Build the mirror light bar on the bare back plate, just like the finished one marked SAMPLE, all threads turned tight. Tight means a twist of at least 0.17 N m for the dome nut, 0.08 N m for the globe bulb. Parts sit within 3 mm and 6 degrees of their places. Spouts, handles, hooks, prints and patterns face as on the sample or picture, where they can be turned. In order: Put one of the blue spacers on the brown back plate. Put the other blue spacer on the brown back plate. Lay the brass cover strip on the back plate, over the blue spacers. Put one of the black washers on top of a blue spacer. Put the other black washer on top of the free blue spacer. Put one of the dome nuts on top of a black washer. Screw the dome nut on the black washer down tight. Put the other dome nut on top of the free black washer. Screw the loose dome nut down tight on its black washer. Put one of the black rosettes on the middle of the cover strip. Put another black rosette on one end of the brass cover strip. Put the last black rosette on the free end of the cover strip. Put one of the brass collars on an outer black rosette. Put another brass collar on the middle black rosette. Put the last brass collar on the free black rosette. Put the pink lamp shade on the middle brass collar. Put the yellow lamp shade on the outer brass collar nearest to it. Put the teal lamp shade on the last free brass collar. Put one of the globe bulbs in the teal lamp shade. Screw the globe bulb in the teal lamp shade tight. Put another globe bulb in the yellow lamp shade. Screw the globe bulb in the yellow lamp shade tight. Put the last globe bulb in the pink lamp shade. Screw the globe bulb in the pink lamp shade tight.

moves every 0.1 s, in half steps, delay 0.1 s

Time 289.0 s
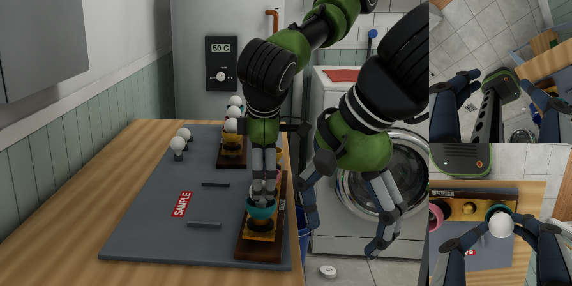C520 R520587427498599490487489401036t500473645i512526646m488526646e570501480 L538573365500600500428500569067t500543645i512458647m488459647e597529425

R504500502500624500500
R504500502500624500500
R502500502500626500500
R502500502498626500500
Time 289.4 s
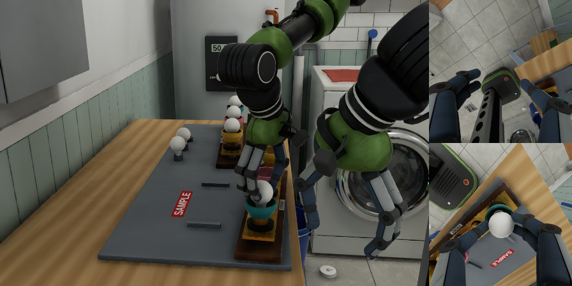C520 R521588427491599494422489439036t500473645i512526646m488526646e565497480 L538573365500600500428500569067t500543645i512458647m488459647e597529425

R502500502498626500500
R502500502498626500500
R500500502498626500500
R500500502496626500500
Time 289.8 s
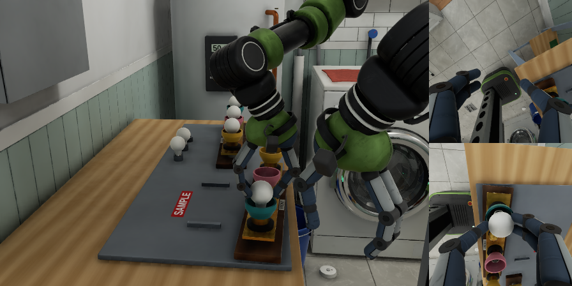C520 R520588427489599503401489512036t500473645i512526646m488526646e566503486 L538573365500600500428500569067t500543645i512458647m488459647e597529425

R500500502496626500500
R500500502496626500500
R500500502498626502500
R500500502498624502500
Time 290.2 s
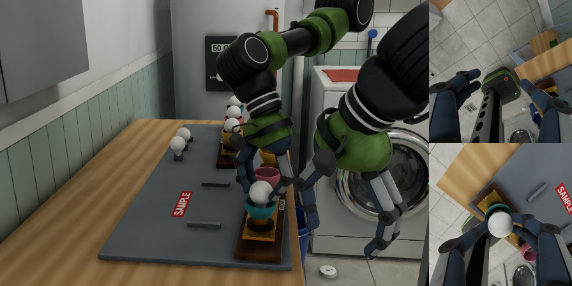C520 R520588427494599509438489578036t500472645i512525646m488525646e572511494 L538573365500600500428500569067t500543645i512458647m488459647e597529425

R500500502498624502500
R500500502498626502500
R500500502498620504500i500495499m500496499
R500500502498608504500
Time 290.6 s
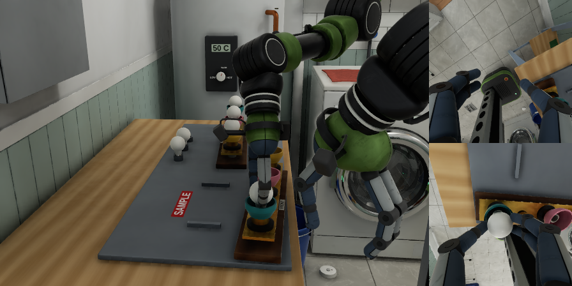C520 R520588427502599512511488599036t500472645i512524646m488524646e579517500 L538573365500600500428500569067t500543645i512458647m488459647e597529425

R500500502498582504500
R500500502498546504500
hold
hold
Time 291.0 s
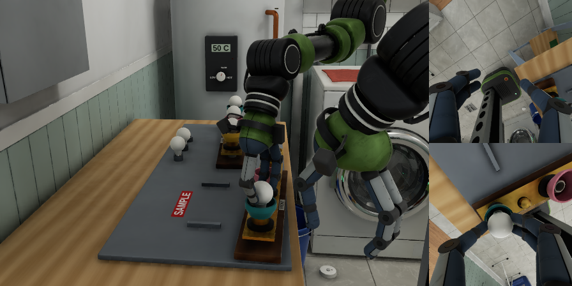C520 R520588427506599509553489584036t500472645i512524646m488525646e582518501 L538573365500600500428500569067t500543645i512458647m488459647e597529425

hold
Rt500507498i500496499m500496499
Rt500502500i500499500m500499500
Rt500499500i500501500m500501500
R502498502500496500500t500498500i500502500m500502500
R502498502500472500500t500497500i500503500m500503500
